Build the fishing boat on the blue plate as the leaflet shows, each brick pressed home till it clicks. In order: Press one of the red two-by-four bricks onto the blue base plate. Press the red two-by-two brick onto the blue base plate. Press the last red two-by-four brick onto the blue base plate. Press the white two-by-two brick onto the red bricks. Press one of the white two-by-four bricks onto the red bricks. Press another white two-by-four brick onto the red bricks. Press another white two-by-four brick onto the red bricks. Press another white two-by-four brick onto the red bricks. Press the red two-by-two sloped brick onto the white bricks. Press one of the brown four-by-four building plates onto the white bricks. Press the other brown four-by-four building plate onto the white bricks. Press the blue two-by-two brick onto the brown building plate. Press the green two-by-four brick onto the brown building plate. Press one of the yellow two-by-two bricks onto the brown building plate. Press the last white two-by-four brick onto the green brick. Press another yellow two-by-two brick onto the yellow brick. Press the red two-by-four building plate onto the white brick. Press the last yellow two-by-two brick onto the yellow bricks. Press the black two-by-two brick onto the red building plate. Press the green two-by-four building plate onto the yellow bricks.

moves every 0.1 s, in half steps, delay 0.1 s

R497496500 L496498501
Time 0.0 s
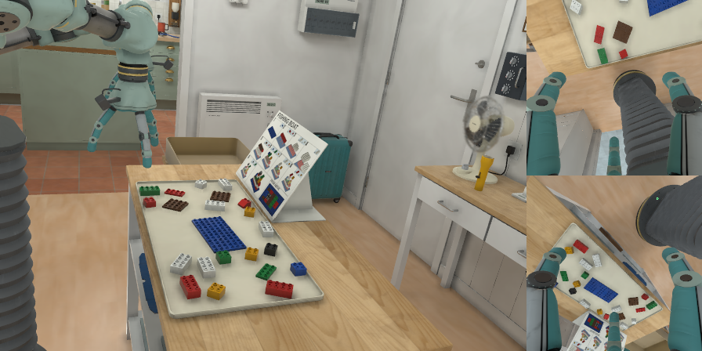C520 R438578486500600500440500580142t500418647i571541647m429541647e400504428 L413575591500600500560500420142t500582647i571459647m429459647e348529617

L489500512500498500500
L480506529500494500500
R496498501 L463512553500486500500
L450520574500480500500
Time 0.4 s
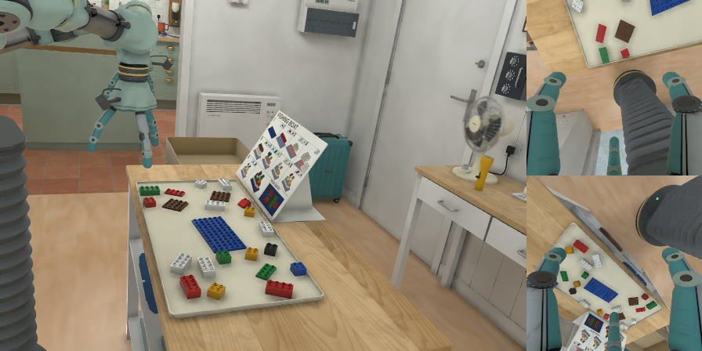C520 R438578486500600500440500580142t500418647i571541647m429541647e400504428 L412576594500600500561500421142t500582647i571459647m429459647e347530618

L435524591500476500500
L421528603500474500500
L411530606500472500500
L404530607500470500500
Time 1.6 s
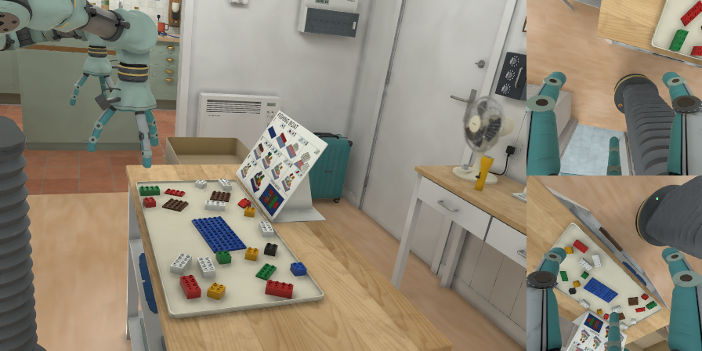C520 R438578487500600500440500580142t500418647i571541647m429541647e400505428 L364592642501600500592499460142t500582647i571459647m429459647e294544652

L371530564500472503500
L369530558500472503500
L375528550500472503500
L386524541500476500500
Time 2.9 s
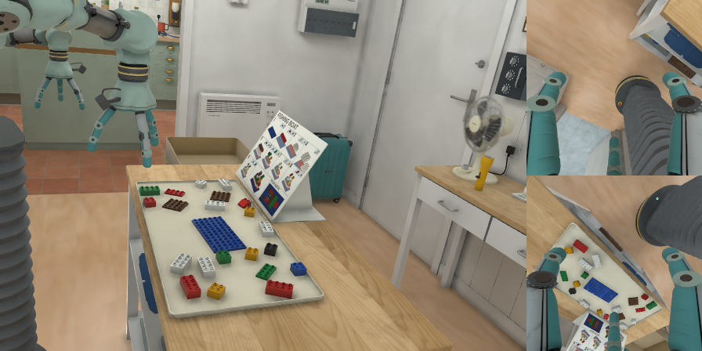C520 R438578487500600500440500580142t500418647i571541647m429541647e400504428 L329601657500600500599500485142t500582647i571459647m429459647e259552651

hold
L497496497
L497494497
hold
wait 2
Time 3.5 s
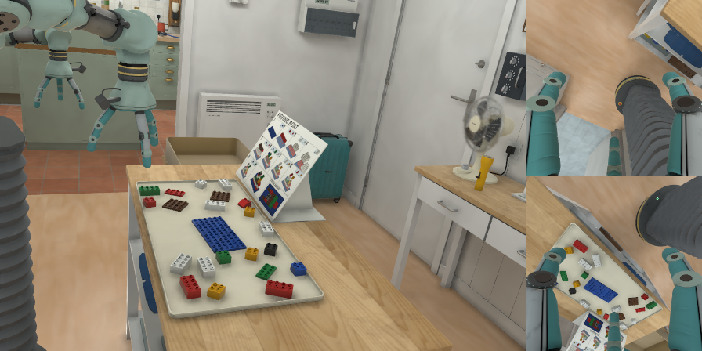C520 R438578487500600500440500580142t500418647i571541647m429541647e400504428 L329600657500600500599500485142t500582647i571459647m429459647e259552651

hold
B503500502
B511499508
B523499516
B535499524
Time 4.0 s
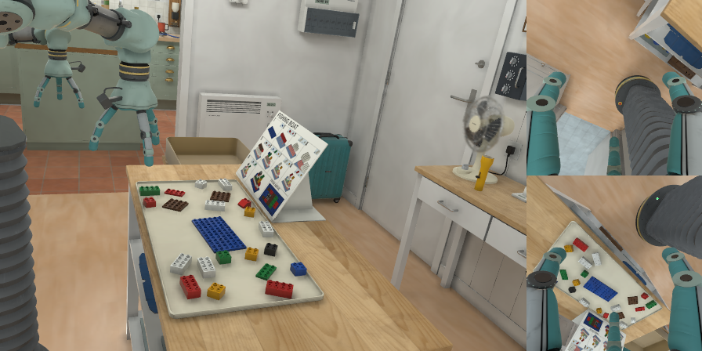C520 R439577489500600500439500580142t500418647i571541647m429541647e402505430 L328600658501600500599499486142t500582647i571459647m429459647e260552652

B545499530
B551498534
B555498537
B555499537
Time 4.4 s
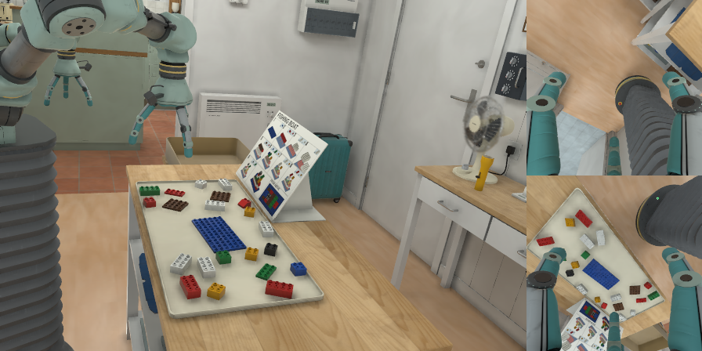C520 R457578512500600500433500574142t500418647i571541647m429541647e422504447 L332600671500600500600500495142t500582647i571459647m429459647e263552657

B552499535
L492496496 B546499531
B538499526
B527499519
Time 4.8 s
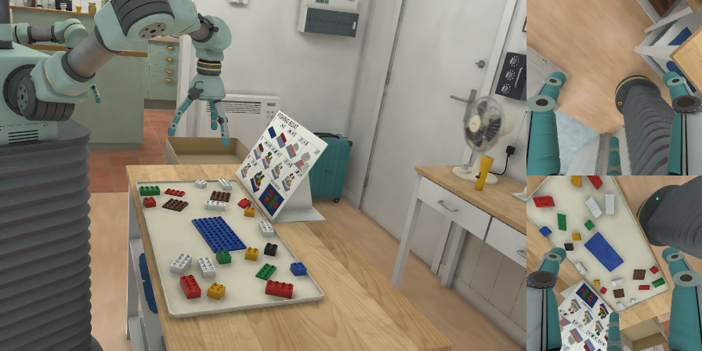C520 R472578538500600500426500568142t500418647i571541647m429541647e444504470 L333601685500600500600500504142t500582647i571459647m429459647e265552664

B515499511
hold
hold
hold
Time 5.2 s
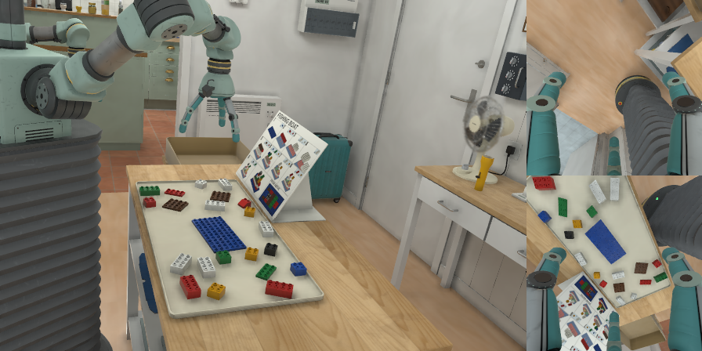C520 R476578545500600500424500565142t500418647i571541647m429541647e452505479 L333600688500600500600500507142t500582647i571459647m429459647e265552667

hold
hold
hold
hold
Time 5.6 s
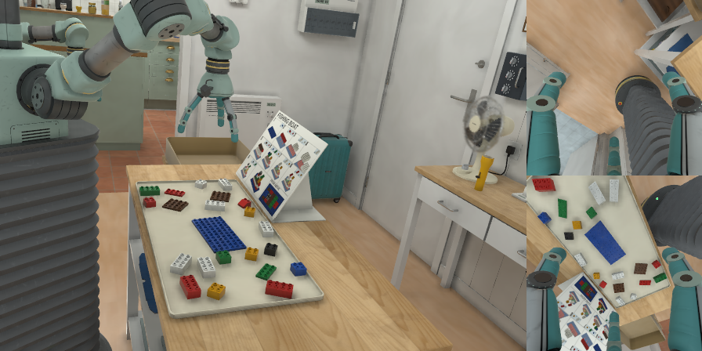C520 R476578545500600500424500565142t500418647i571541647m429541647e452505480 L332600688500600500600500507142t500582647i571459647m429459647e266552667

hold
hold
hold
hold
